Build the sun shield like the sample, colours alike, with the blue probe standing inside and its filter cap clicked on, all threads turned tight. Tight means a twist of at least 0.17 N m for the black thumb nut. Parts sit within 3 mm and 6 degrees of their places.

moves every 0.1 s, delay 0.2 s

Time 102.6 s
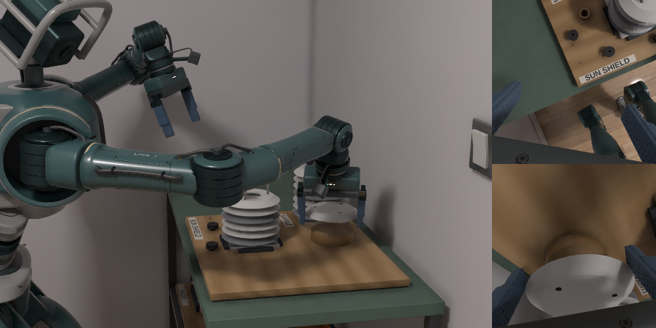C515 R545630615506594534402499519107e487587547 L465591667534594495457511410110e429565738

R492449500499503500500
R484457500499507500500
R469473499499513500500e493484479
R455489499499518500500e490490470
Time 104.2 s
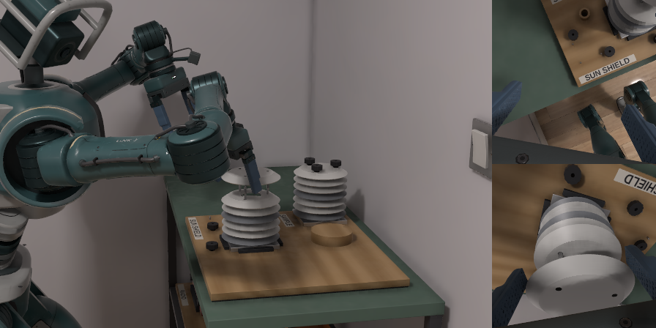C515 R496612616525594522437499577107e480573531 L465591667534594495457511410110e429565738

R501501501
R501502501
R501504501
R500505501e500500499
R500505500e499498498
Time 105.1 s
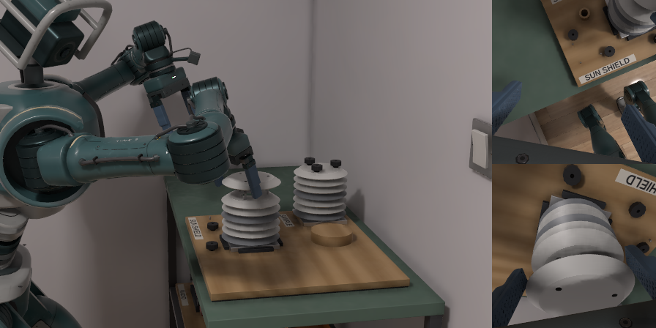C515 R496615617525594522437498577107e480573531 L465591667534594495457511410110e429565738

hold
R500501500
hold
hold
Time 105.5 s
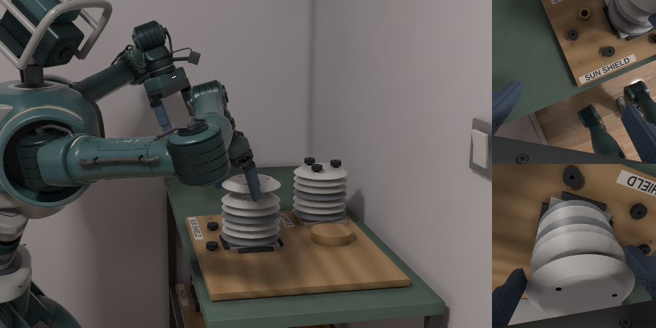C515 R496616617525594522437499577107e480574531 L465591667535594495457511410110e429565738

hold
R500502499501500500500
R500504499
R500505500
R499505500
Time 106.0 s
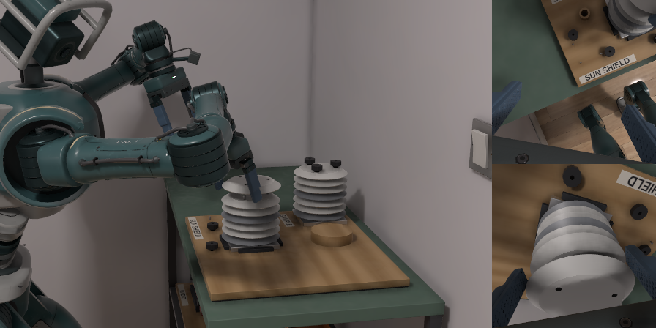C515 R496617617525594523437498577107e480575530 L465591667535594495457511410110e429565738

R500500500
hold
hold
hold
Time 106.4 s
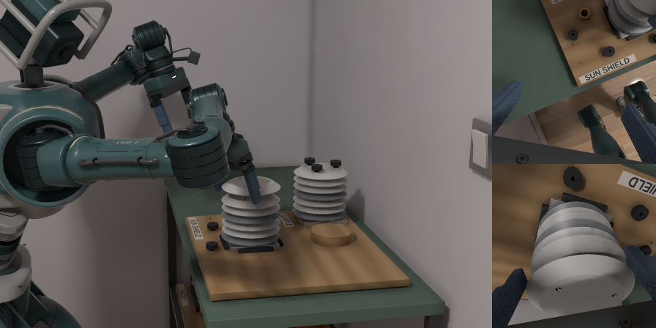C515 R496617617525594523437498577107e480575530 L465591667535594495457511410110e429565738

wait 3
R499499500
R499498500
R499497501
hold
R500500500
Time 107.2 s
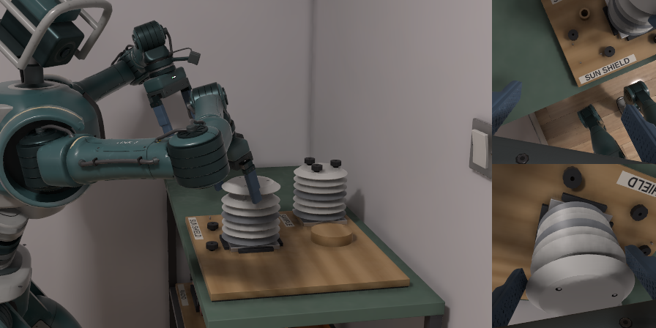C515 R496617617525594523437498577107e480574531 L465591667535594495457511410110e429565738

R500503499
R500504500
R500505500
R500505500
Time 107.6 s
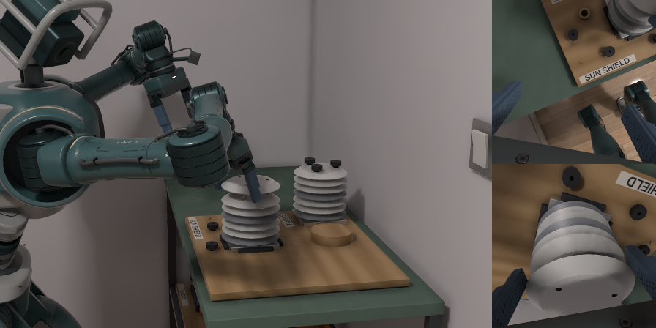C515 R496617617525594523437498577107e480575530 L465591667535594495457511410110e429565738

R500506500
R500505500
R500504500
R500502500
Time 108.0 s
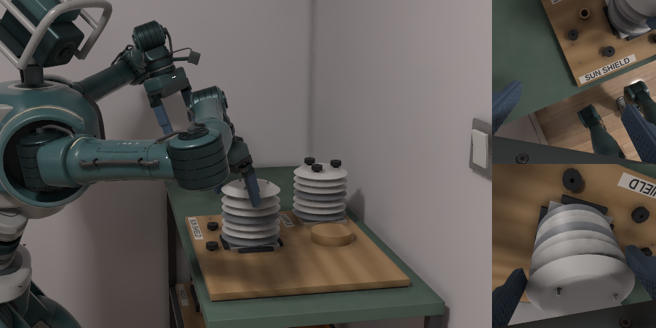C515 R496619617525594523437498577107e480576530 L465591667535594495457511410110e429565738

hold
hold
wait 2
R500500500499500500510
hold
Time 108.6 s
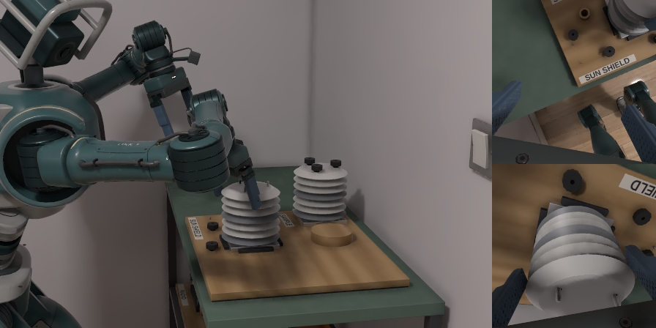C515 R496620617525594523437498577107e480576530 L465591667535594495457511410110e429565738

hold
hold
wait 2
R499501499 L506508499499499500500
R498501499 L512517498499498500460
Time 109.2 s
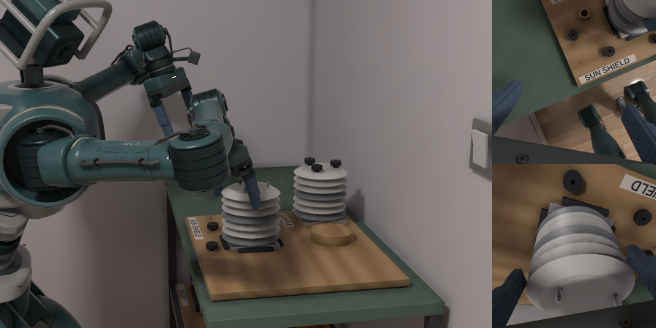C515 R496620617525594522437499577110e480576531 L465591667535594495457511410110e429565738

R497498497 L521528497498497501460
R496493495501502500500 L528537496497496501460
R498483489503509502500 L534545496496495501460
R501475484505517504500 L537548495496494500460
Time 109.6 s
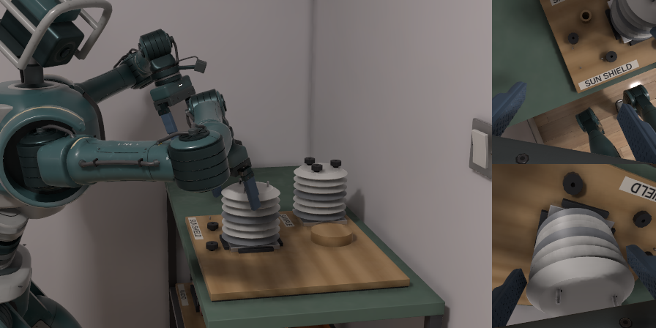C515 R495620616525594522437499578110e479576529 L471600666534594494460509409091e432572738

R507475476509529507500 L538551495496494500461
R511481470512540510500 L538550494496494500500e512525492
R514485466514545512500 L533546495497495501500
R514485466514546512500e478500471 L527540496498496500500
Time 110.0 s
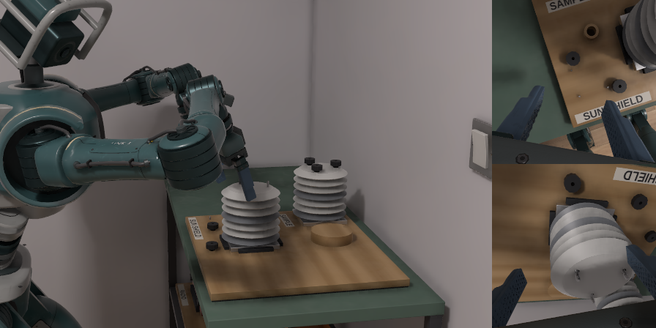C515 R495611610526594524458489590110e476574524 L485618664533594492467504406060e436581736

R513485466514546513500e478500474 L517529497498497500500
R514485466515547513500e478500477 L509519499
R514486466515546513500 L504509500
R514485465514546514500
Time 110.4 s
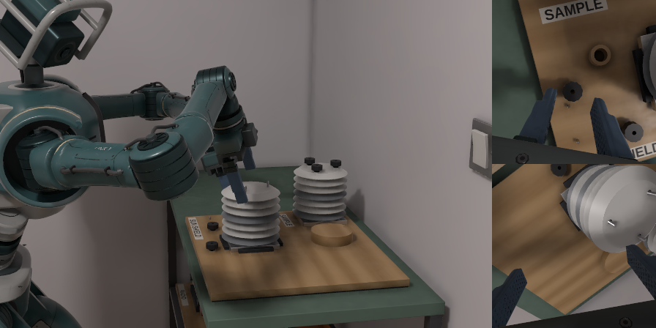C515 R501605595526593526525468591110e467574512 L496635663532594491473500404039e440589732

R514485464514548515500
R515484463515550515500
R514485465515548514500
R513486468513543513500
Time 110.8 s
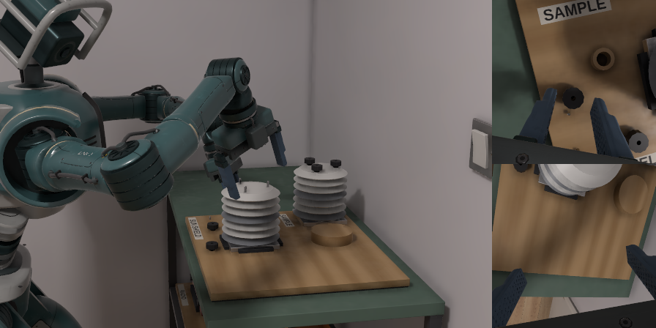C515 R507598578526592529586465536110e456576503 L497637663533594491473500404039e440590732

R510489476510533510500
R506493485506521507500
R503497493503510503500
R501500497501503501500
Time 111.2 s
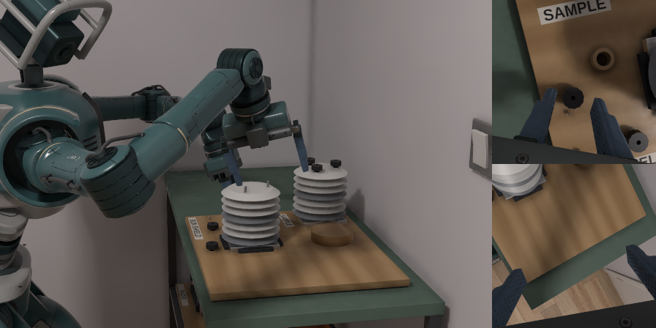C515 R511592566527591531595479479110e452576501 L497637663533594491473500404039e440590732

hold
hold
R500500501
hold
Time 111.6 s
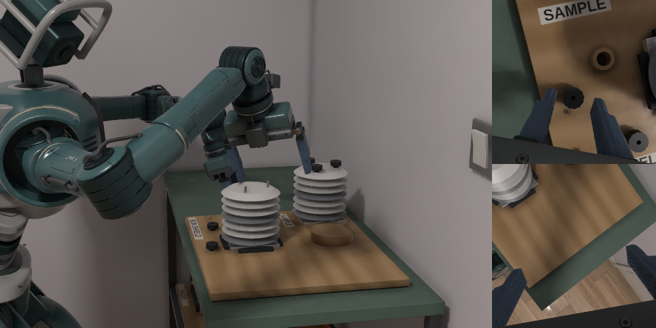C515 R512592565526591531595482473110e452576500 L497637663533594491473500404039e440590732

L500501500
L500503500
L500507500
L500511500
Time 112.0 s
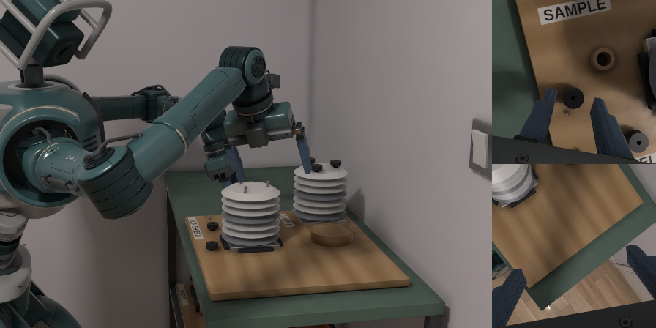C515 R512592565526591531595482473110e452576500 L497637663533594491473500404039e440590732

L500512500
L501509500
L501506500
hold
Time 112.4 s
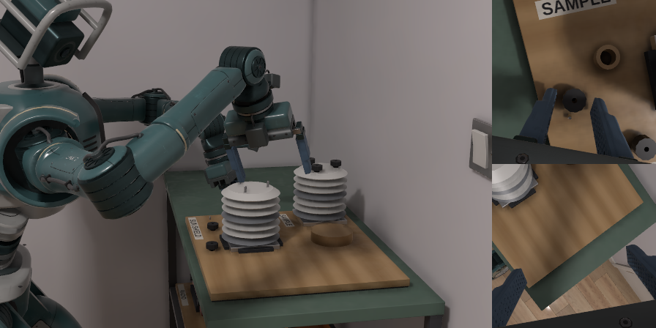C515 R512592565526591531595482473110e452576500 L497642663533594491473500404039e440593732

hold
L500499500500500500461
hold
hold
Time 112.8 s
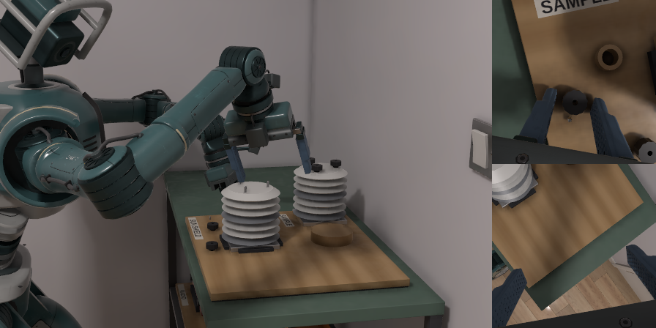C515 R512592565526591531595482473110e452576500 L497643663533594491473500404037e440593732

hold
hold
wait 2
L500495500
L500489500
